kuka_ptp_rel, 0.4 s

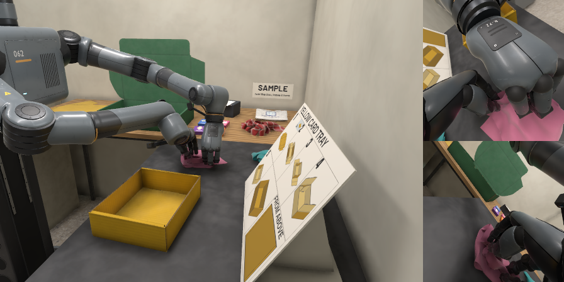R joints 55 31 -61 83 105 -41 -68, 571 108 37, 17 38 -91, -19 92 35, 0, tips 16 40 123, 24 54 125, 6 54 125, -13 48 121. L joints 67 30 -65 62 86 -73 -43, 646 91 27, -7 35 -94, -9 93 35, 0, tips 16 -37 125, 24 -53 126, 6 -52 126, -13 -47 121. Torso joints 635. Base. Camera 798 -814 444, -14 92 -35, 99 16 1

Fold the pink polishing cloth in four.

R: PTP_REL {A1 6.27, A2 -1.43, A3 -3.08, A4 -2.56, A5 0.54, A6 -4.83, A7 3.88}
L: PTP_REL {A1 -2.56, A2 6.09, A3 3.99, A4 6.57, A5 2.23, A6 1.95, A7 1.43}
SET_torso({t1 -0.9})
